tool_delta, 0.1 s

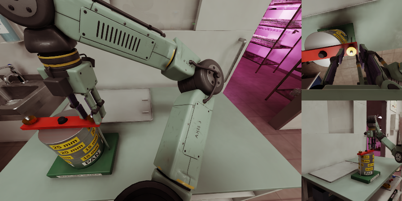R -176 232 215, 0 100 0, 99 0 -13, 42. Base. Head -3 40. Camera 489, 0 64 77, 100 0 0

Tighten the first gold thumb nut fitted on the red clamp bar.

R500500504500500500500 E499500
